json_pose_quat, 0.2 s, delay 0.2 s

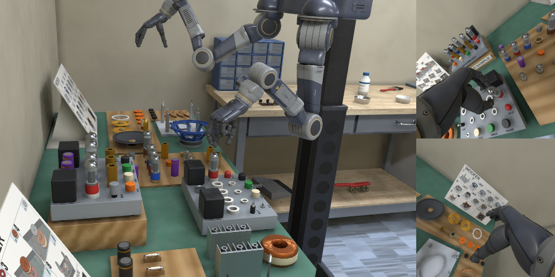R 540 -377 375, 0 0 -100, 100 0 0, 96, tips 15 -12 123, 21 106 124, 4 106 125, -13 107 122, -28 104 102. L 410 316 168, -1 0 -100, -100 -10 1, 31, tips 15 -24 124, 24 -70 125, 7 -70 125, -10 -40 66, -21 -39 60. Base. Camera 774 1481 595, -25 -91 -33, -97 25 6
{"right": {"position": [0.540, -0.377, 0.375], "rotation": [0.000, 0.707, 0.707, -0.001], "gripper": 0.096, "thumb": [0.015, -0.012, 0.123], "index": [0.021, 0.106, 0.124], "middle": [0.004, 0.106, 0.125], "ring": [-0.013, 0.107, 0.122], "little": [-0.028, 0.104, 0.102]}, "left": {"position": [0.410, 0.316, 0.168], "rotation": [0.002, 0.740, -0.673, -0.002], "gripper": 0.031, "thumb": [0.015, -0.024, 0.124], "index": [0.024, -0.070, 0.125], "middle": [0.007, -0.070, 0.125], "ring": [-0.010, -0.040, 0.066], "little": [-0.021, -0.039, 0.060]}, "base": [0.000, 0.000, 0.000]}

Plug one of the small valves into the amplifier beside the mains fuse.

{"right": {"position": [0.541, -0.376, 0.375]}, "left": {"position": [0.447, 0.243, 0.152], "rotation": [0.000, 0.757, -0.653, 0.001]}}
